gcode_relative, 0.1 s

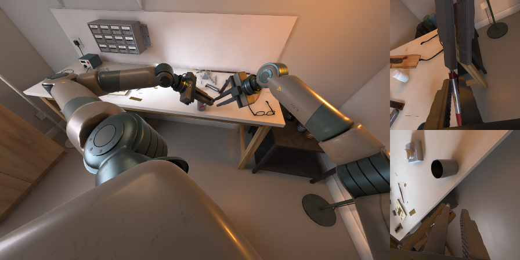R 485 427 202, -15 66 -74, -12 -75 -64, 20. L 468 468 184, 73 -29 -62, -60 -70 -39, 14. Camera 98 68 594, 37 53 -76, 82 -57 0

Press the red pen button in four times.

T1 G91 G1 X2.3 Y-5.0 Z5.3 A0.0 B0.0 C0.0 S19.8
T2 G91 G1 X0.0 Y0.0 Z0.0 A0.0 B0.0 C0.0 S0.0
